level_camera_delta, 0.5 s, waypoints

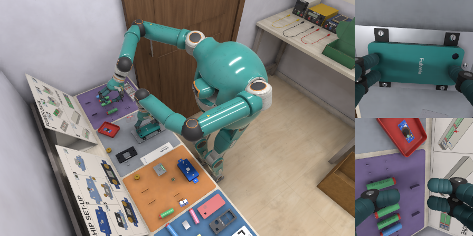R -366 870 818, -47 84 -26, -69 -54 -49, 29, tips 0 -24 130, 12 23 131, -12 22 131. L -159 966 726, 1 100 1, -82 1 -56, 86, tips 0 52 146, 12 -51 147, -12 -50 147. Base. Camera 1008, 0 78 63, 100 0 0

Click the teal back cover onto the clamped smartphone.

R500500500500500500499t500500500i500500500m500500500 L500513500500500500509t500504499i500495499m500495499 B500500500
